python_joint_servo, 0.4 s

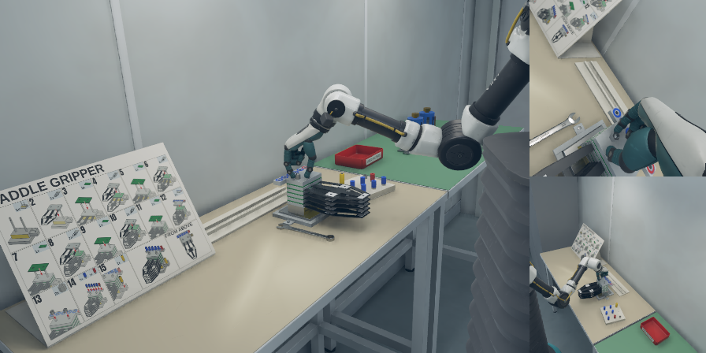R joints 21 18 95 16 -79 3, 542 -339 980, -1 -1 -100, 100 -3 -1, 11, tips 15 29 124, 15 67 126, 6 43 74, -10 40 66, -21 39 60. Torso joints 463. Base. Camera 383 853 1394, 20 -92 -33, -98 -19 -7
arm.servo_j([0.364, 0.312, 1.652, 0.278, -1.371, 0.046])
arm.gripper.move(0.011)
arm.move_thumb(0.015, 0.029, 0.124)
arm.move_index(0.015, 0.067, 0.126)
arm.move_middle(0.006, 0.043, 0.074)
arm.move_ring(-0.010, 0.040, 0.066)
arm.move_little(-0.021, 0.039, 0.060)
torso.move(0.463)
base.move(0.000, 0.000, 0.000)

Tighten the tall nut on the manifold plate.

arm.servo_j([0.488, 0.474, 1.469, 0.890, -1.485, -0.706])
arm.gripper.move(0.009)
arm.move_thumb(0.015, 0.028, 0.124)
arm.move_index(0.015, 0.064, 0.125)
arm.move_middle(0.006, 0.044, 0.074)
arm.move_ring(-0.010, 0.040, 0.065)
